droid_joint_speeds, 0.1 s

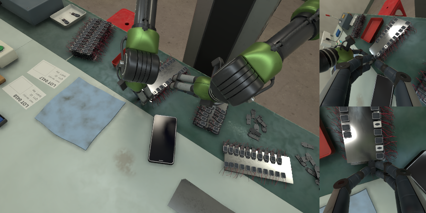R joints -31 -1 63 -18 -96 -49, 290 -99 19, -22 12 -97, 20 98 8, 10, tips 0 -14 145, 12 14 147, -12 13 147. L joints -18 -17 89 20 -91 -59, 255 8 121, -11 -79 -60, -47 57 -67, 7, tips 0 13 146, 12 -11 146, -12 -12 146. Torso joints 818. Camera 638 151 621, -49 -25 -84, -56 82 9

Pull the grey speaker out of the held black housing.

[0.00, 0.00, 0.00, 0.00, 0.00, 0.00, 1.00, 0.000, 0.000, 0.000, 0.000, 0.000, 0.000, 0.000, 0.000, 0.000, 0.00, 0.00, 0.00, 0.00, 0.00, 0.00, 0.94, 0.000, 0.000, 0.000, 0.000, 0.000, 0.000, 0.000, 0.000, 0.000, 0.000]
